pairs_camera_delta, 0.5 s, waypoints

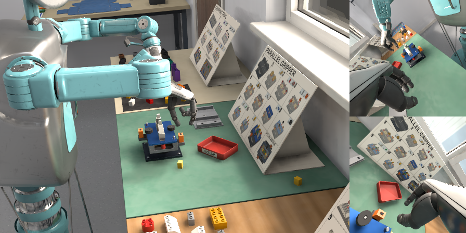R 30 16 1486, 11 95 29, 99 -8 -12, 14, tips 15 26 125, 16 67 125, 6 44 74. L -70 -121 1781, 7 90 43, -34 -38 86, 20, tips 15 -29 124, 24 -64 125, 6 -65 125. Base. Camera 773, -6 -90 -42

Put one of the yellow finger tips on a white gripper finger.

R: position x=-14 y=+92 z=-21 rotation rx=+8.6 ry=+6.4 rz=+2.1 grip=-1 thumb thumb_x=+0 thumb_y=+1 thumb_z=+0 index index_x=+0 index_y=+0 index_z=+0 middle middle_x=+0 middle_y=+0 middle_z=+0 | L: position x=+0 y=+0 z=+0 rotation rx=+0.0 ry=+0.0 rz=+0.1 grip=+1 thumb thumb_x=+0 thumb_y=+0 thumb_z=+0 index index_x=+0 index_y=+0 index_z=+0 middle middle_x=+0 middle_y=+0 middle_z=+0 | base forward=+0 left=+0 turn_left=+0.0
